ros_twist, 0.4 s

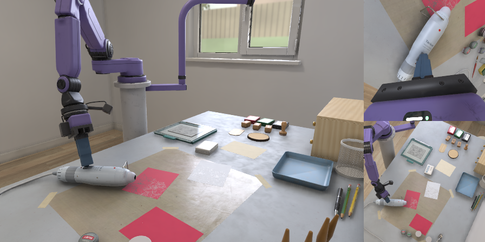R 489 -101 70, 36 20 -91, 79 45 41, 0. Camera 1128 77 365, -95 12 -28, 13 99 0

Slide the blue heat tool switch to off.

twist: {linear: {x: 0.001, y: 0.021, z: 0.049}, angular: {x: -0.01, y: 0.01, z: 0.05}}
gripper: {position: 0.015}
